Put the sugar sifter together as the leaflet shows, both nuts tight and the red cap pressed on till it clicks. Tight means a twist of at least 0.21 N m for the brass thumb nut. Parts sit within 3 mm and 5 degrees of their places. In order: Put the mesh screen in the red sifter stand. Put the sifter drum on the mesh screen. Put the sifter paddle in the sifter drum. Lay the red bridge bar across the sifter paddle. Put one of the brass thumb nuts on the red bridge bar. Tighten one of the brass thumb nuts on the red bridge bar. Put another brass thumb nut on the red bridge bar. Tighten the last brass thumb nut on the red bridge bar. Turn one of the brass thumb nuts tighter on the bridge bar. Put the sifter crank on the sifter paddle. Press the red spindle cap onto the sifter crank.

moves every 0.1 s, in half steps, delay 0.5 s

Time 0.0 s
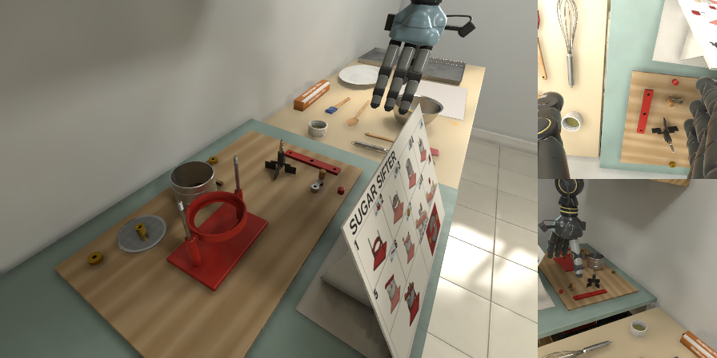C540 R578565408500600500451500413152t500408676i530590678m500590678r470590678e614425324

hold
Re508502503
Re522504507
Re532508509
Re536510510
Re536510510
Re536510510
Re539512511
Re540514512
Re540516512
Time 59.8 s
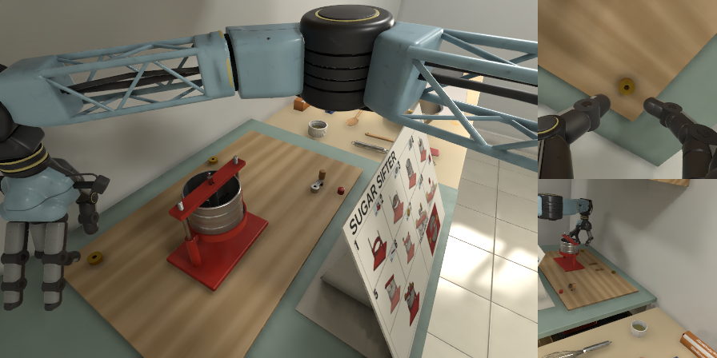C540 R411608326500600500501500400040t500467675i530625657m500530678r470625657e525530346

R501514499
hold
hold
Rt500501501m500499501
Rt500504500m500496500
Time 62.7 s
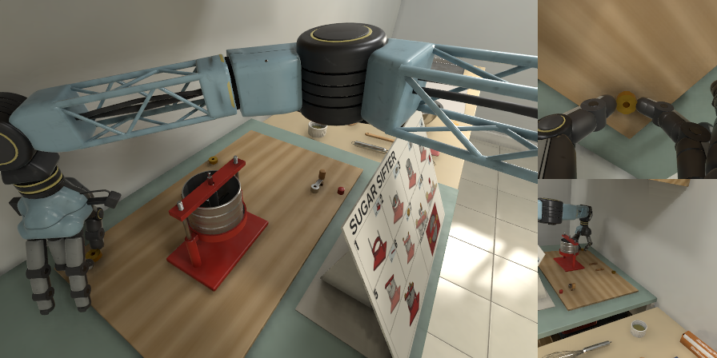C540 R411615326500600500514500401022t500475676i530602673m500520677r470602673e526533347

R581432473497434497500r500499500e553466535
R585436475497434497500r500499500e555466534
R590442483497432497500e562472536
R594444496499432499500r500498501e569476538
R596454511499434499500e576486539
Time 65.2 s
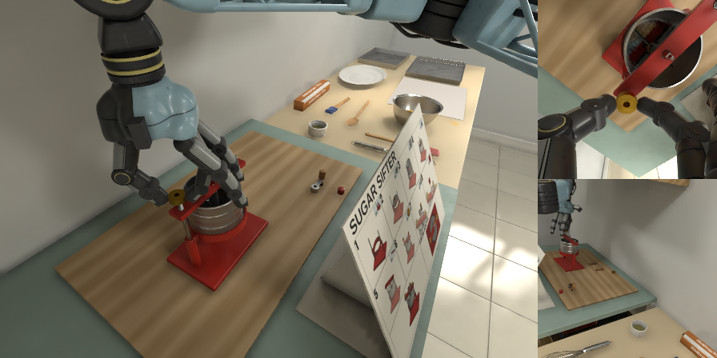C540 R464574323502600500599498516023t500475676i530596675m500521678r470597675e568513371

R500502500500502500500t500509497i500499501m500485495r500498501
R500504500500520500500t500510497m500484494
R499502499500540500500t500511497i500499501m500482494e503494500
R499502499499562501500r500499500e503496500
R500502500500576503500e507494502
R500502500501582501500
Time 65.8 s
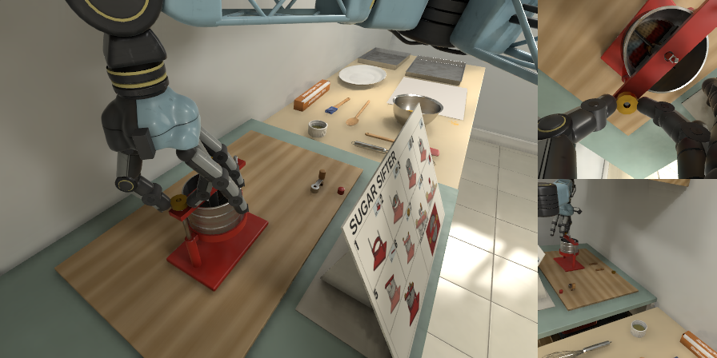C540 R464577323502600500599498516023t500475675i530596675m500521678r470597675e568516372

R500502500501582501500e501486499
R499502501501584501500
R500502500501584501500e501488499
R500502500500582500500
R500502500499582501500e501490499
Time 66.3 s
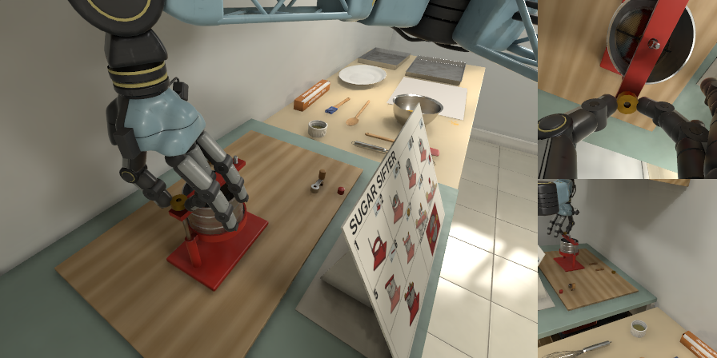C540 R464577323501600500597499475022t500476676i530595676m500521677r470595676e569514372

R500502500499584501500
R500502500500584500500e501490499
R500502500500582500500
R499502501500582500500e500486497
R500502500500582500500
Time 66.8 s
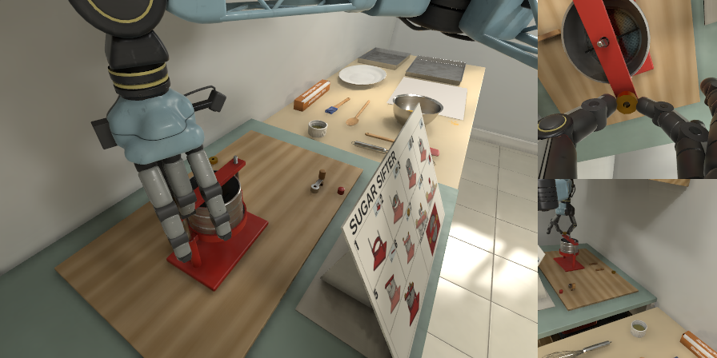C540 R464577323500600500553500415022t500475676i530595676m500520678r470595676e569510371

R500502500500582500500e503482497
R500502500500582500500
R500502500499582501500e503484497
R500502500499582501500
R500502500499582501500e502482496
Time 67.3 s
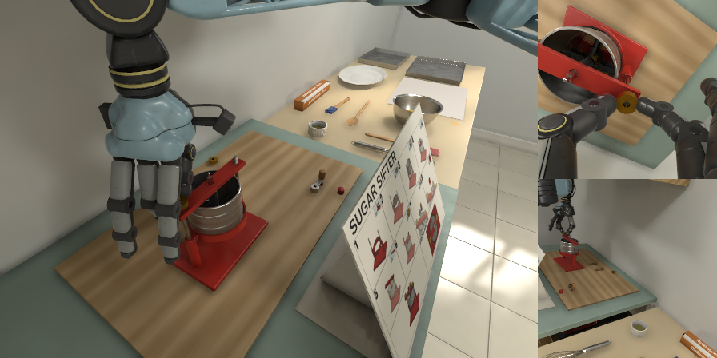C540 R464577324500600500473500404022t500475676i530595676m500520678r470595676e570504370

R500502500500582500500e502482496
R500502500500582500500
R500502500500582500500e502474493
R500502500500582500500e500480494
R500502500499582501500
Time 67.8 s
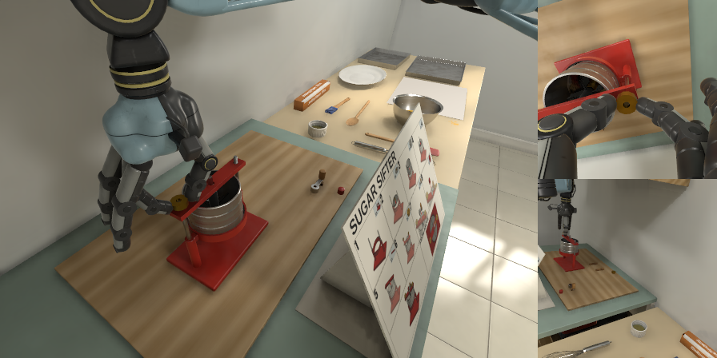C540 R464577324500600500414500449022t500475676i530595676m500520678r470595676e570499369

R500502500499582501500e502476493
R501500499500582500500
R499502499500580500500e499476490
R499500499500572500500
R499500499499560501500e500484494
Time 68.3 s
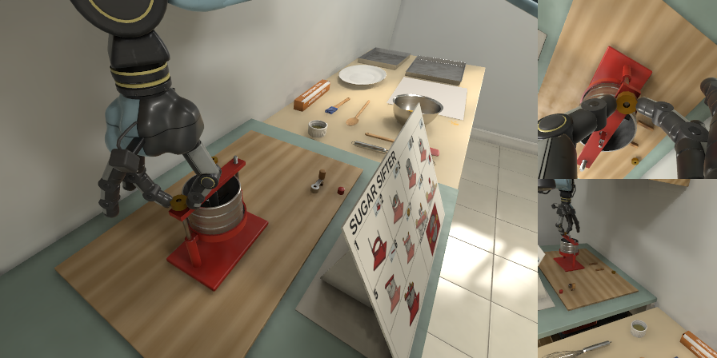C540 R464577324500600500402500522022t500475676i530595676m500520677r470595676e570492367

R499502499499534501500
R499500499500512500500
hold
hold
Rt500509497m500488496
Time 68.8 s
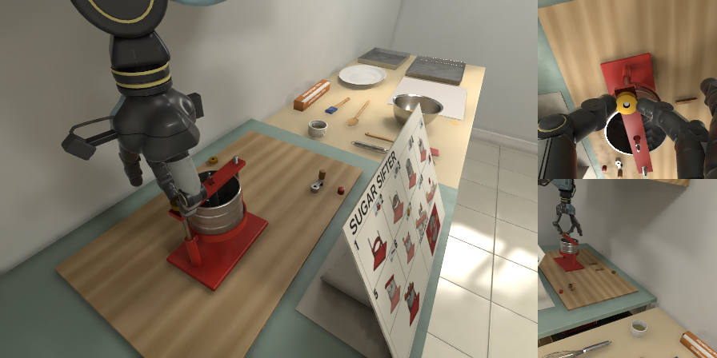C540 R464577324500600500436500576022t500475676i530595676m500520678r470595676e570487365

R496500498499496501500t500503499m500496499
Rt500499500m500501500
R496500498500492500500
R497500497500472500500t500499500
R499500499500448500500m500501500e501520507
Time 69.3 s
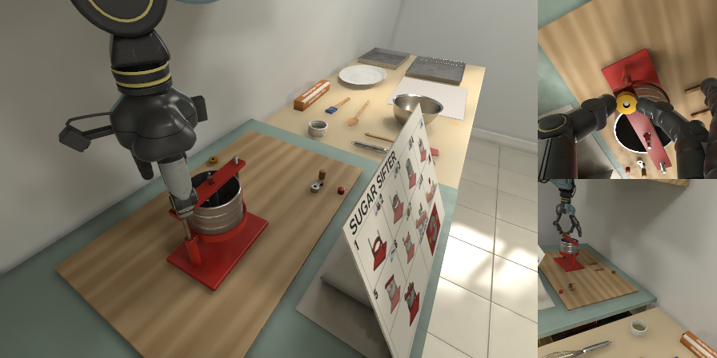C540 R464577324500600500449500586022t500475676i530595676m500520678r470595676e570485365

R500500500500428500500t500497500m500502500e502528511
R500500500500418500500t500494500i500510495m500506500r500510495e499530511
R499500499500414500500t500495500i500517491r500519489e501528510
R500500500501414501500t500498500i500522486r500520488e500528508
R500500500501416501500r500518488e500528508
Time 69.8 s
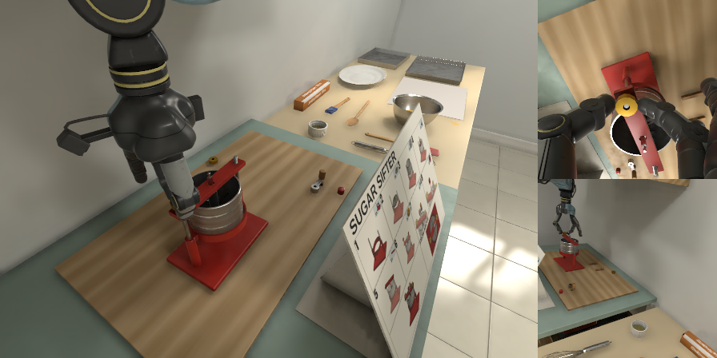C540 R464577324500600500432500574026t500473676i530595676m500522678r470595676e570487366

R501500499501416499500i500512491r500512491
R501502499501414499500i500508493r500508494e497524506
R501500499500414500500
R500500500500416500500r500502498e498528507
R500498500501416499500i500503497
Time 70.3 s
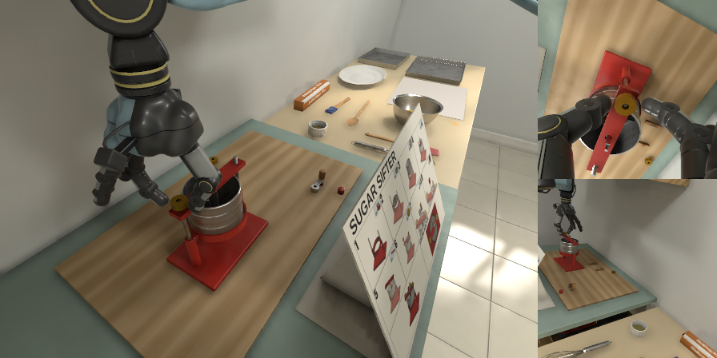C540 R464577324500600500401500513037t500468676i530614666m500528678r470613665e570494368

R500502497501414499500i500503497r500501499e497526506
R501500499500414500500i500503497r500504496
R501500501500416500500e503522506
R500500500500416500500i500503497e498522504
R499502499500414500500r500503498e498524504
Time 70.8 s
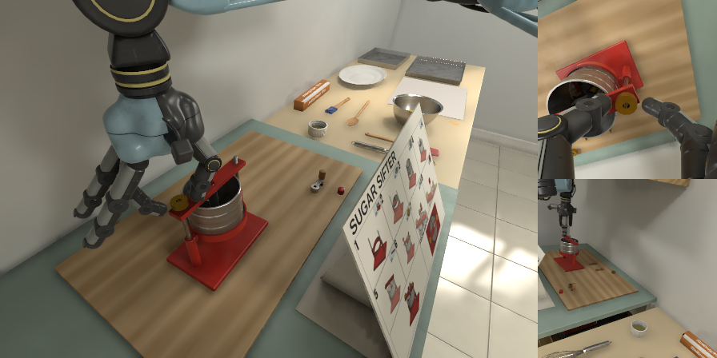C540 R464577323500600500426500433037t500468676i530619662m500528678r470622659e570501370

R500500500500414500500
R503500500501416499500e496516501
R500500500503416500500i500506495
R500500500500416500500e501522504
R500498500500416500500
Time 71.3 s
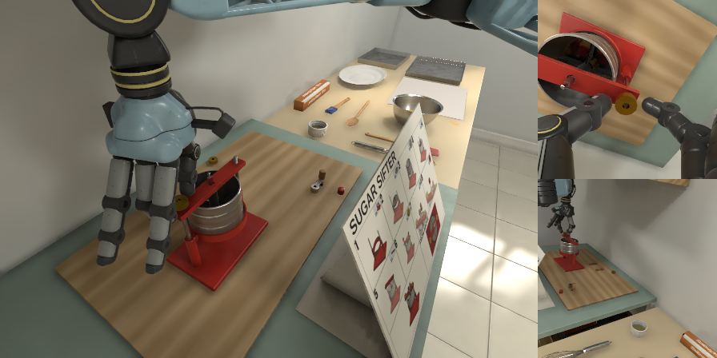C540 R464577323500600499495499400037t500468676i530616664m500528678r470622659e570507371

R500500500500416500500i500505496e500518503
R500500500500416500500i500505496
R503502500500418500500i500505496e499514501
R501500501501420501500i500504496e499516501
R500500500500420500500e499516501
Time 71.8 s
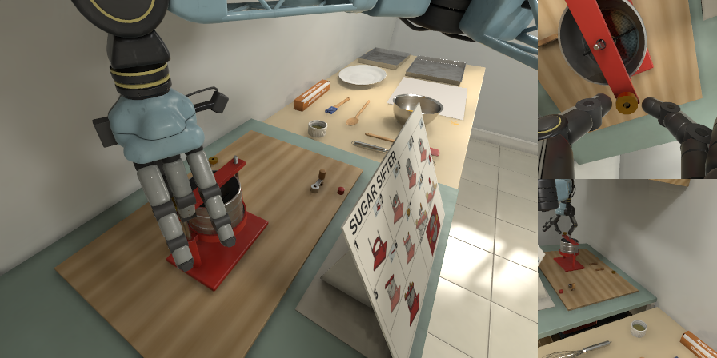C540 R464577323500600500567500426037t500468676i530618663m500528678r470625657e570511372

R500500500500420500500i500503497e499516501
R500500500500424500500
R500500500500450500500
Ri500504496
R500500500500498500500
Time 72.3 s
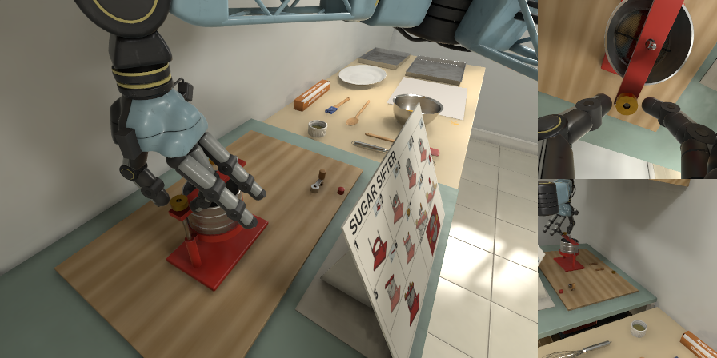C540 R464577324500600500599500485037t500468676i530622659m500528678r470625657e570514372

hold
Rt500502500i500503497m500499500
R501500499t500506500m500495500
R501498499i500503497e501508501
R501498499500502500500t500506500m500495500
